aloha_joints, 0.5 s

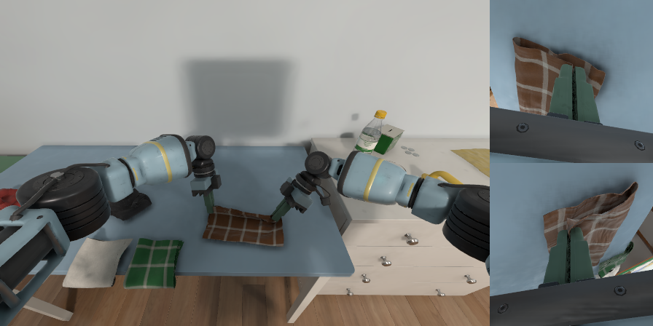R joints 101 30 -94 71 123 -69 -60, 533 -99 833, -28 57 -77, -95 -8 29, 2. L joints 104 12 -95 48 105 -93 -64, 561 112 832, -39 -11 -92, 91 -19 -37, 2. Torso joints 422. Base. Head 0 40. Camera 191 0 1339, 77 0 -64, 0 -100 0
[1.818, 0.208, -1.654, 0.841, 1.838, -1.616, -1.121, 0.02, 1.755, 0.524, -1.644, 1.231, 2.139, -1.200, -1.050, 0.02, 0.422, 0.000, 0.000, 0.000, 0.001, 0.699]

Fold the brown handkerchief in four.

[1.813, 0.183, -1.659, 0.792, 1.837, -1.628, -1.141, 0.00, 1.756, 0.508, -1.657, 1.198, 2.158, -1.210, -1.069, 0.00, 0.422, 0.000, 0.000, 0.000, 0.000, 0.698]
